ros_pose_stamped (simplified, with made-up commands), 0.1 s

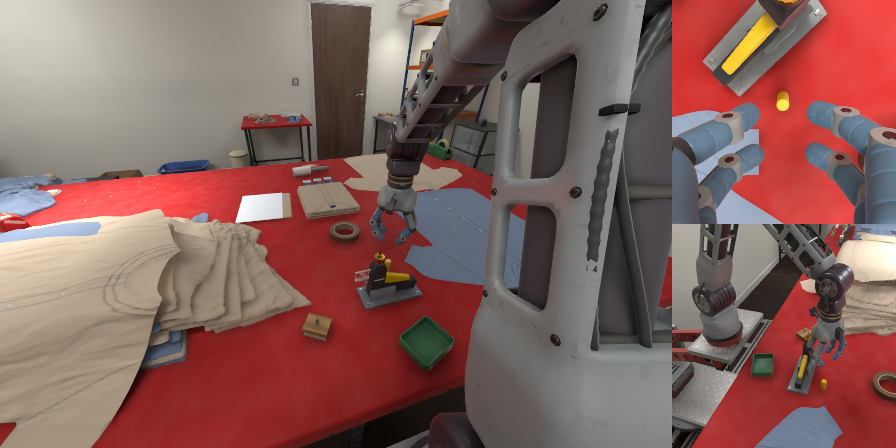R 773 -127 149, 0 0 -100, 65 76 0, 34, tips 18 -25 146, 18 25 147, -18 25 146, -18 -25 146. Base. Camera 321 165 527, 80 -23 -55, -28 -96 0
pose: {position: {x: 0.7732, y: -0.1275, z: 0.1486}, orientation: {x: 0.346, y: 0.938, z: -0.002, w: 0.002}}
gripper: {position: 0.0345}
thumb: {thumb_x: 0.0185, thumb_y: -0.0252, thumb_z: 0.1463}
index: {index_x: 0.0184, index_y: 0.0253, index_z: 0.1466}
middle: {middle_x: -0.0184, middle_y: 0.0248, middle_z: 0.1462}
ring: {ring_x: -0.0184, ring_y: -0.0248, ring_z: 0.1462}
base: {forward: 0.0000, left: 0.0000, turn_left: 0.000}

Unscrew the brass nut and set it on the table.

pose: {position: {x: 0.7538, y: -0.1137, z: 0.1779}, orientation: {x: 0.429, y: 0.903, z: -0.002, w: -0.002}}
gripper: {position: 0.0346}
thumb: {thumb_x: 0.0185, thumb_y: -0.0259, thumb_z: 0.1463}
index: {index_x: 0.0184, index_y: 0.0261, index_z: 0.1468}
middle: {middle_x: -0.0184, middle_y: 0.0251, middle_z: 0.1459}
ring: {ring_x: -0.0184, ring_y: -0.0251, ring_z: 0.1459}
